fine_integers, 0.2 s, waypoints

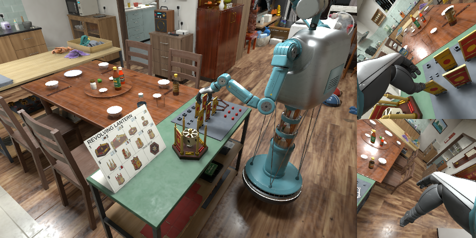R 460 -109 691, 0 0 -100, 100 0 0, 96, tips 15 -12 123, 21 106 124, 4 106 125. L 362 508 195, 6 4 -100, -87 -50 -7, 26, tips 15 -26 124, 21 -67 125, 4 -67 125. Base. Camera -550 1433 927, 65 -51 -55, -62 -79 0
45980,-10856,69083,-22189,-22211,32,9600,1502,-1200,12308,2122,10562,12426,404,10631,12533,36187,50827,19512,-26593,15416,-471,2585,1521,-2645,12441,2135,-6736,12527,358,-6724,12483,0,0,0

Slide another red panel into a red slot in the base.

45977,-10867,69082,-22185,-22208,24,9600,1500,-1198,12309,2123,10560,12426,403,10630,12534,37910,45940,18426,-25659,17208,-520,2608,1534,-2627,12444,2133,-6766,12525,361,-6728,12479,-15,19,0
